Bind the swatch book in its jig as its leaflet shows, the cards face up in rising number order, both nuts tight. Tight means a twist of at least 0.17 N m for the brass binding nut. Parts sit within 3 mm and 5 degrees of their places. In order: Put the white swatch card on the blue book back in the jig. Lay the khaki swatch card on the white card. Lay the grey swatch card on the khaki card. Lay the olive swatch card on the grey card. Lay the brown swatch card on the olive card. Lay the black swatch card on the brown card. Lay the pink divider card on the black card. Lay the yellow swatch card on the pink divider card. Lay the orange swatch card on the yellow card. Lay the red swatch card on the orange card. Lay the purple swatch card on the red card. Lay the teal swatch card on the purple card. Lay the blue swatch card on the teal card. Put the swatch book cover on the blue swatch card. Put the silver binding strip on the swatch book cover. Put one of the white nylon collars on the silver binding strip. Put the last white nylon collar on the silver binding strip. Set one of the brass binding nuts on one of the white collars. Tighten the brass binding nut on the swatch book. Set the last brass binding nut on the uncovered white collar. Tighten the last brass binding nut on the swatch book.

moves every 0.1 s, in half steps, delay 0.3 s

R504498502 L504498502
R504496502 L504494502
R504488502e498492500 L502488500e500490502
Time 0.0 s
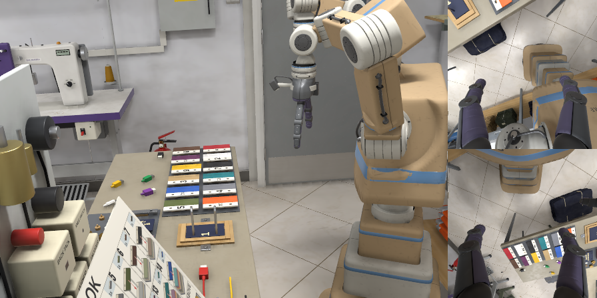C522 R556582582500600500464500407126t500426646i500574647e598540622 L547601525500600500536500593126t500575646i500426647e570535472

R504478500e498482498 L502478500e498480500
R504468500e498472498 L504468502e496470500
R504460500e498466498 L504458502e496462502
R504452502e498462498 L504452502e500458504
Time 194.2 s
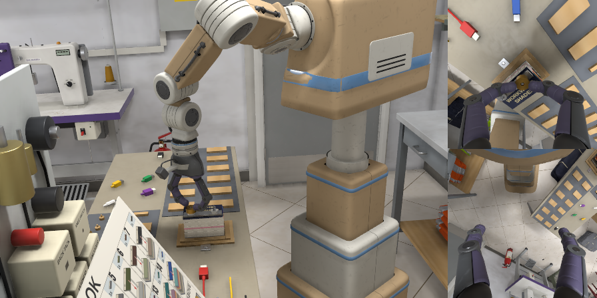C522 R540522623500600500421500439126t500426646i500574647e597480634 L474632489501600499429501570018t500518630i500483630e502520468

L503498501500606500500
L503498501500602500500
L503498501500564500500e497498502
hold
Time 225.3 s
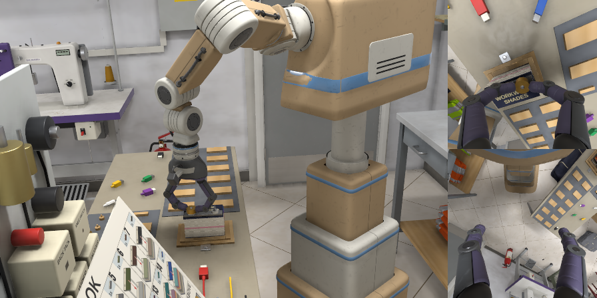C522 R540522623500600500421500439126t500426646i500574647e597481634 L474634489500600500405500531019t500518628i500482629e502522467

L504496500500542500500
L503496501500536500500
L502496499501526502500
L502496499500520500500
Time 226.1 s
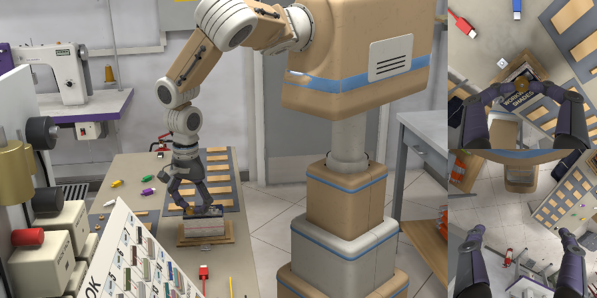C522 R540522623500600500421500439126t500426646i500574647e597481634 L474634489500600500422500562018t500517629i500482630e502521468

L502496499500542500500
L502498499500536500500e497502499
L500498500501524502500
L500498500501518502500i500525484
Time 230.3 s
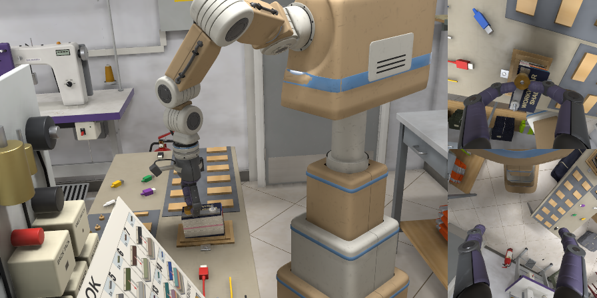C522 R540522623500600500421500439126t500426646i500574647e597480634 L475634489500600500469500595018t500517630i500483630e500518469

Lt500505500i500495500
Lt500507501i500493501
Lt500506500
Lt500503500
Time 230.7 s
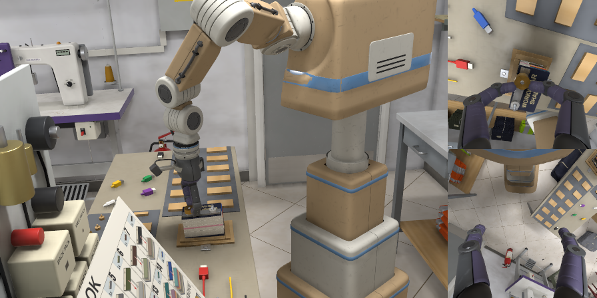C522 R540522623500600500421500439126t500426646i500574647e597480634 L475634489500600500469500595020t500519630i500482630e500518469

Lt500500499i500499500
Lt500499500
L502496499
L496498498500496500500
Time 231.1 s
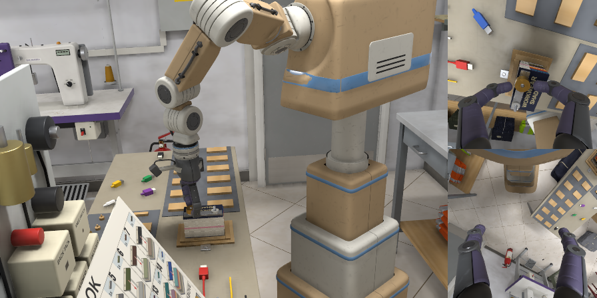C522 R540522623500600500421500439126t500426646i500574647e597480634 L475634489500600500469500595033t500526630i500476631e500518469

L491500496500492500500
L492500498500484500500
L499498498498472501500
L503498498498444501500
L503496498498416501500e508512493
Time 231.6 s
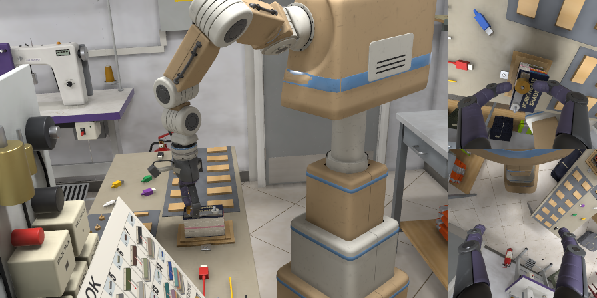C522 R540522623500600500421500439126t500426646i500574647e597480634 L473634489501600501466500594032t500525630i500476631e499519469

L502496499500400500500
L503498501501400502500
L503498501500428500500
L503496501500472500500
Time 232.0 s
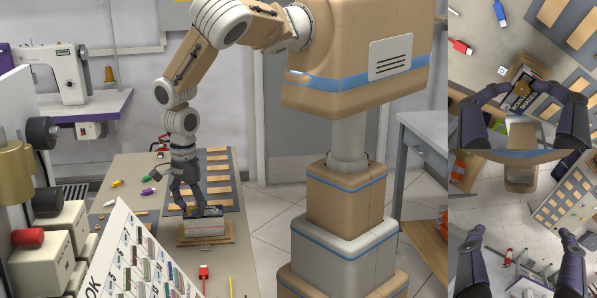C522 R540522623500600500421500439126t500426646i500574647e597480634 L473634488500600500432500573032t500525630i500476631e500520468

hold
hold
L508498502t500497500i500504500
L512496505t500488500i500512500
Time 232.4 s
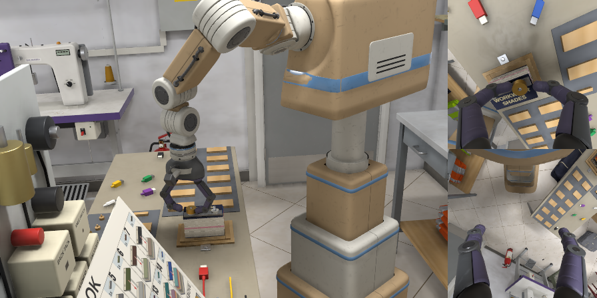C522 R540522623500600500421500439126t500426646i500574647e597480634 L473634488500600500405500531032t500525630i500476631e501521468

L511496503i500512500
Lt500496500i500501499
Lt500501497i500506495
Lt500494493i500516489
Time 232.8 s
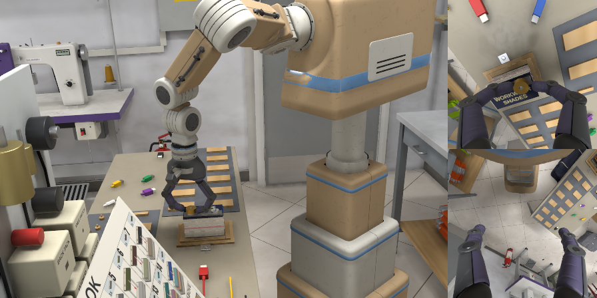C522 R540522623500600500421500439126t500426646i500574647e597480634 L474634489500600500405500531025t500521630i500479631e502521468

L503498501500502500500t500487491i500524484
Lt500487492i500521486
L503496501500510500500t500484492i500524486
L503496501500518500500e498502501
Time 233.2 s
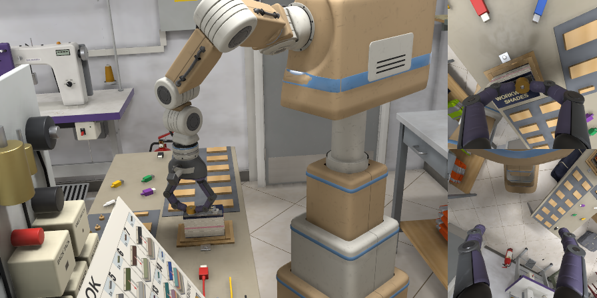C522 R540522623500600500421500439126t500426646i500574647e597480634 L474634489500600500405500531019t500519629i500483629e502521468

L503496501500520500500
L503496501500518500500t500484491i500525485
L502496499500516500500
L503496501500498500500
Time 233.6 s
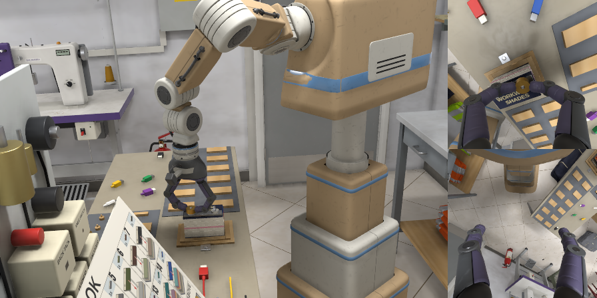C522 R540522623500600500421500439126t500426646i500574647e597480634 L474634489500600500407500537018t500518629i500483630e501521468

hold
hold
hold
hold
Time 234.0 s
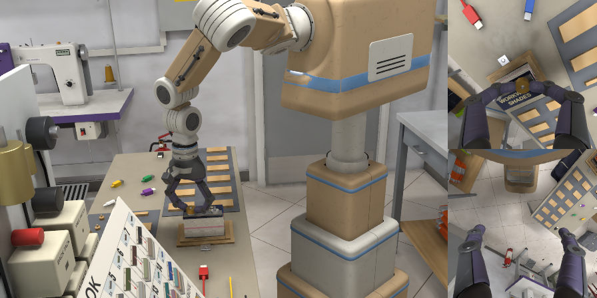C522 R540522623500600500421500439126t500426646i500574647e597481634 L474634489501600500410501543018t500518630i500483630e501521468

L503498501500508500500
L503498501500514500500
hold
hold
hold
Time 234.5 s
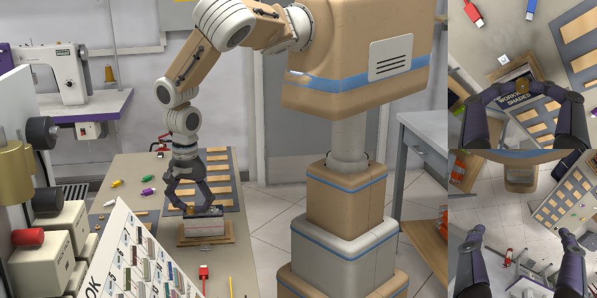C522 R540522623500600500421500439126t500426646i500574647e597481634 L474634489501600500410501544018t500518630i500483630e501521468

Lt500492495i500514493
Lt500499500i500501500
Lt500502500i500498500
Lt500504500i500496500
Lt500505500i500496500
Lt500503500
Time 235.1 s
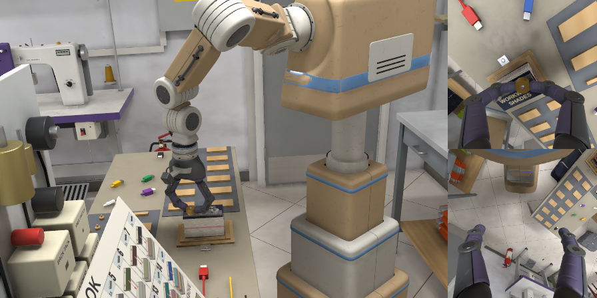C522 R540522623500600500421500439126t500426646i500574647e597481634 L474634489501600500412501547019t500518629i500483631e501521468

hold
L503496498
L499484498501496502500
L491462501499490503500
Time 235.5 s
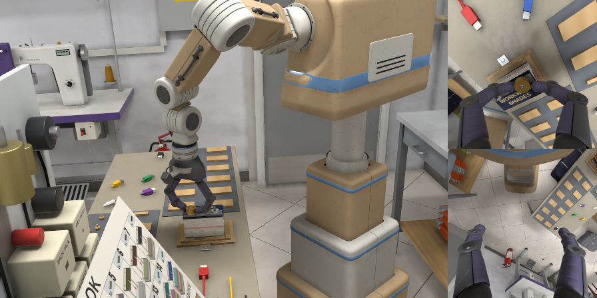C522 R540522623500600500421500439126t500426646i500574647e597481634 L474634489501600500412501547029t500523630i500478631e501521468

L470460504499470503500
L439474506500440504500e481512504
L415494510501418506500
L404506510502408508500
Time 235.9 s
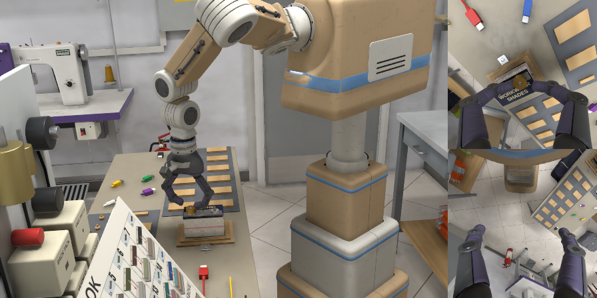C522 R540522623500600500421500439126t500426646i500574647e597481634 L472630489499600500409500542029t500523630i500478631e502519468

L399512510503404510500
L400514512506402510500
L404514510506404510500
L399514510508402509500e443546538
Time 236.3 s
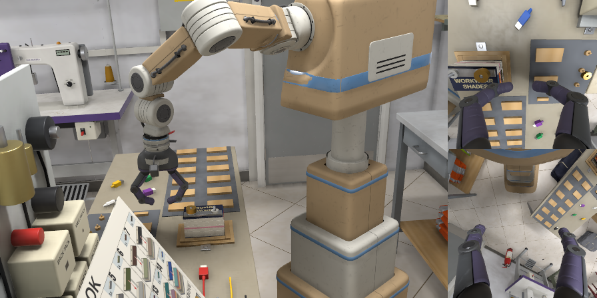C522 R539522623500600500421500439126t500426646i500574647e597480634 L453629491495600500402495482029t500523630i500478631e495523470

L399516510508402509500
L399518510511402510500
L404526510511410510500
L413538509510424508500
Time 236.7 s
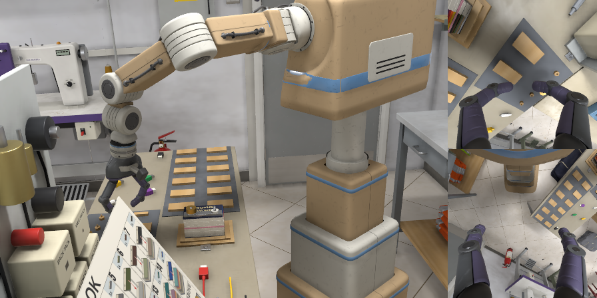C522 R540522623500600500421500439126t500426646i500574647e597480634 L431633493490599500438493422029t500523630i500478631e483532477

L432542507507446508500
L460536503501470506500
L484524500500488504500
L499510498
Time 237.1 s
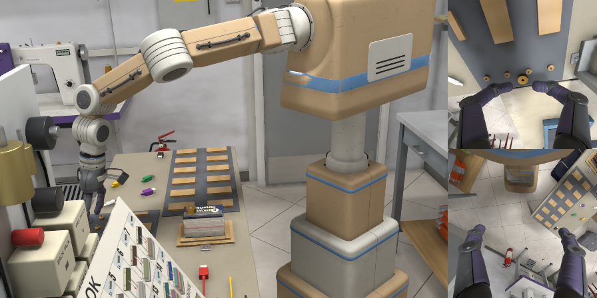C522 R539522623500600500421500439126t500426646i500574647e597480634 L411641496485599500496499400029t500523630i500478631e470540491

hold
hold
hold
L503496501
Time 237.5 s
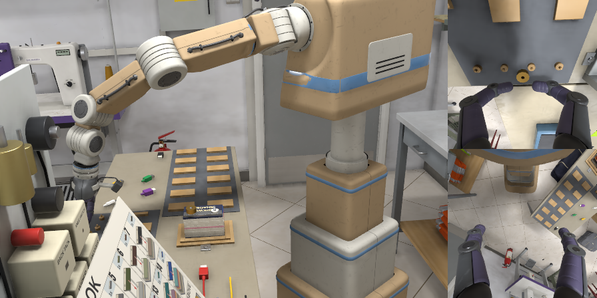C522 R540522623500600500421500439126t500426646i500574647e597480634 L406646496483599499505500400029t500523630i500478631e466545499

L502498499
L503506498
L504516500501498502500
L504518500
L504514500
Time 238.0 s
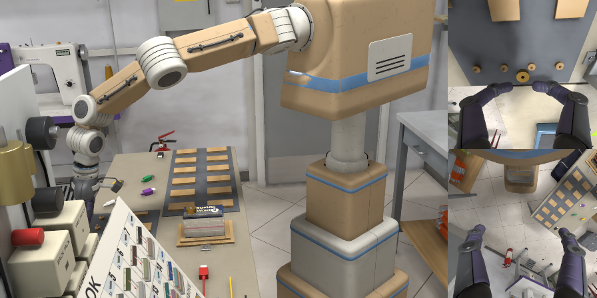C522 R539522623500600500421500439126t500426646i500574647e597480634 L406646496483599499504500400029t500523630i500478631e466545499

L504510500
hold
L503498501
L503496501
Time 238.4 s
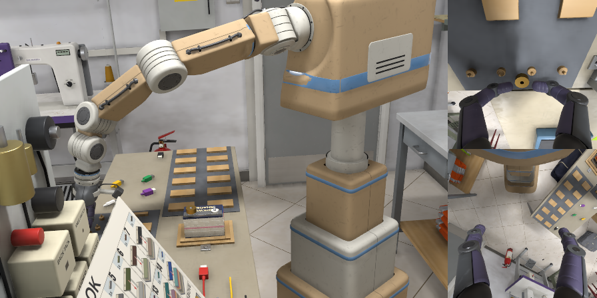C522 R539522623500600500421500439126t500426646i500574647e597480634 L406650496483598499505500400029t500523630i500478631e465548501

hold
L504496500
Lt500493500i500505499
hold
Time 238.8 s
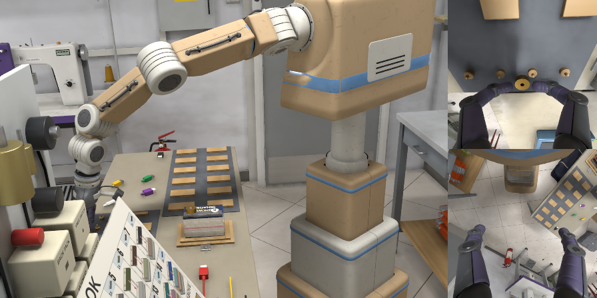C522 R540522623500600500421500439126t500426646i500574647e597480634 L406651496483598499505500400029t500523630i500478631e465549501

Li500505500
Lt500502500i500505500
Lt500502499i500502499
Lt500499498i500505497
Lt500498499
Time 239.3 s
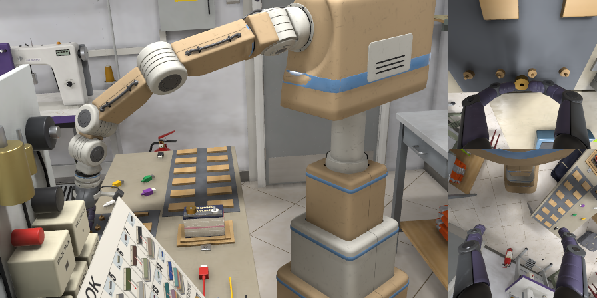C522 R540522623500600500421500439126t500426646i500574647e597480634 L406651496482598499505500400020t500518630i500481631e465549501

Lt500497499i500504498
Li500504499
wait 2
L504474500
L504448500
L507420500t500496499i500505498
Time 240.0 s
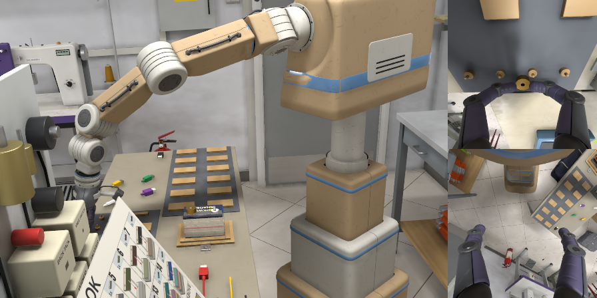C522 R540522623500600500421500439126t500426646i500574647e597480634 L406651496483598499505500400019t500519629i500483630e465549501

L514402501500496500500t500495499i500506498
L538398498501478497500t500495498i500507497
L568412493503456494500t500494497i500508496
L592444488503432494500i500510496e549486441
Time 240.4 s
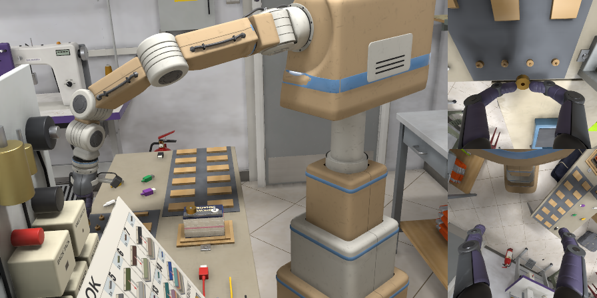C522 R539522623500600500421500439126t500426646i500574647e597480634 L406639496482598499506500400018t500518630i500484630e467543496

L609478485503418494500t500494497e552496446
Re496502500 L618494484501412495500e550490455
L621498485501410495500e544472465
L619498486500410496500e535458477
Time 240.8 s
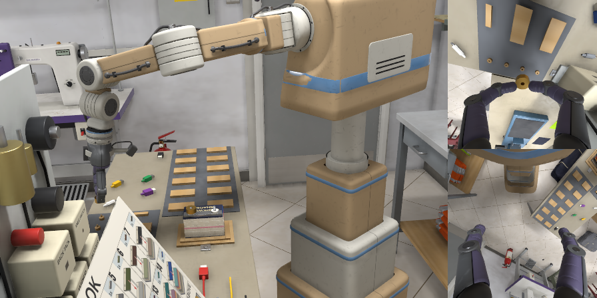C522 R540522623500600500421500439126t500426646i500574647e597481634 L421625494485599494542501409018t500518630i500484631e477536483

L619498486498410497500e536460479
L625498485495414499500e539464480
L627496484496424500500e545468478
L627498484497444499500e555474475
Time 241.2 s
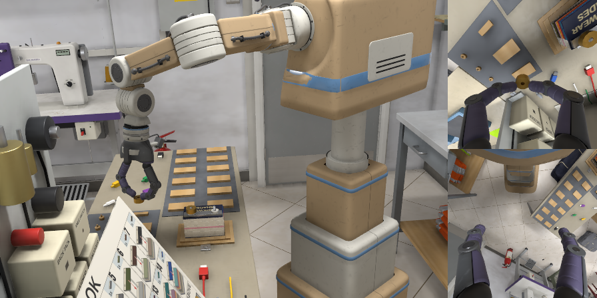C522 R540522623501600500421500439126t500426646i500574647e597480634 L446625491493599487589500454017t500518630i500484631e488531473

L621500485497466499500e558482476
L608504486499484498500
L587506491502494499500
L554510494
